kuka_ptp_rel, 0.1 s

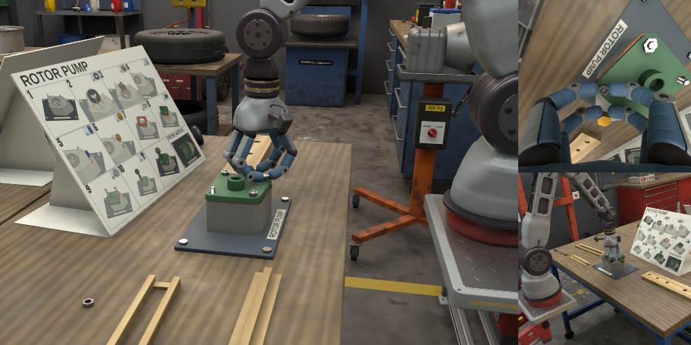R joints 2 17 130 0 33 -41, 705 -11 75, 1 0 -100, 77 64 1, 11, tips 19 -14 131, 18 12 130, -18 11 130, -18 -11 130. Torso joints 344. Base. Camera 554 849 405, 16 -92 -34, -98 -18 1

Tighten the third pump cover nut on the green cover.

PTP_REL {A1 0.34, A2 -0.32, A3 0.54, A4 0.58, A5 -0.19, A6 12.21}
GRIP(0.0)
SET_thumb({thumb_x 0.0, thumb_y 5.7, thumb_z -3.7})
SET_index({index_x 0.0, index_y -6.4, index_z -4.7})
SET_middle({middle_x 0.0, middle_y -6.8, middle_z -5.2})
SET_ring({ring_x 0.0, ring_y 7.6, ring_z -5.0})
